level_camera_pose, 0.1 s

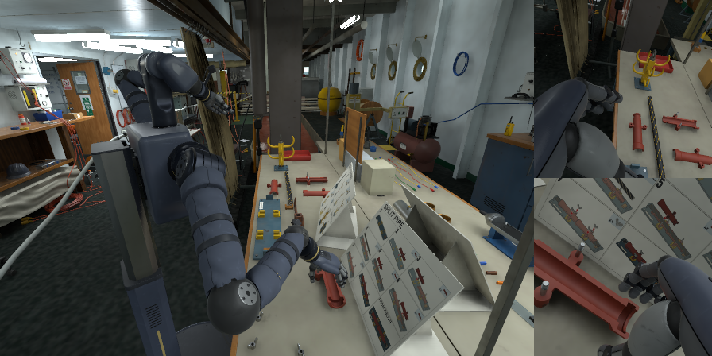R 170 621 656, 0 99 11, 100 0 7, 66, tips 15 6 125, 21 87 126, 4 88 125, -12 88 122, -27 89 109. L -180 136 1221, 71 66 22, 29 1 -96, 96, tips 15 12 123, 21 -106 124, 4 -106 125, -13 -107 122, -28 -104 102. Base. Camera 708, -1 37 93, 100 3 0
R542655414500599511600500507066t500500500i500500500m500500500r500500500l500500500 L455534555571566522529501404096t500500500i500500500m500500500r500500500l500500500 B500500500

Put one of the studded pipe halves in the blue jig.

R546655421500599511600500503066l500501500
